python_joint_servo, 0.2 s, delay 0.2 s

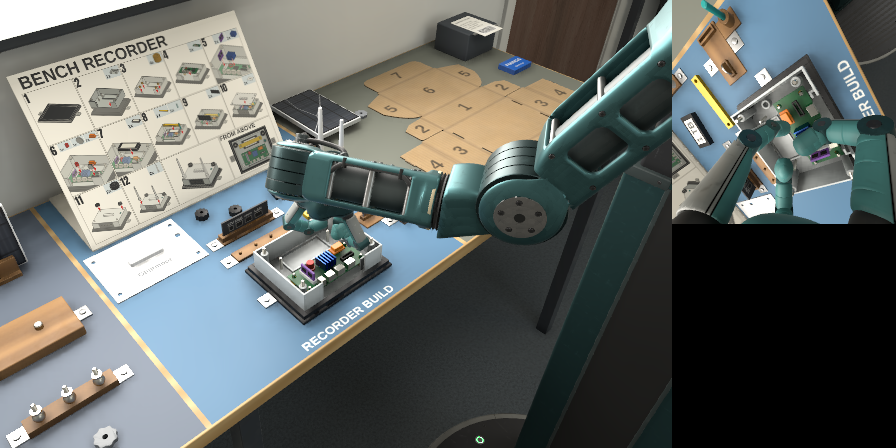R joints 63 22 68 -55 -94 -88, 152 -428 868, -24 -10 -96, 89 38 -26, 10, tips 0 0 152, 17 10 113, -17 10 113. Torso joints 773. Base. Camera 646 69 1486, -54 -54 -65, -71 70 1
arm.servo_j([1.101, 0.390, 1.187, -0.965, -1.634, -1.538])
arm.gripper.move(0.010)
arm.move_thumb(0.000, 0.000, 0.152)
arm.move_index(0.017, 0.010, 0.113)
arm.move_middle(-0.017, 0.010, 0.113)
torso.move(0.773)
base.move(0.000, 0.000, 0.000)

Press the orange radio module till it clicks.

arm.servo_j([0.984, 0.475, 0.821, -1.180, -1.648, -1.248])
arm.move_thumb(0.000, 0.000, 0.153)
arm.move_middle(-0.017, 0.010, 0.112)
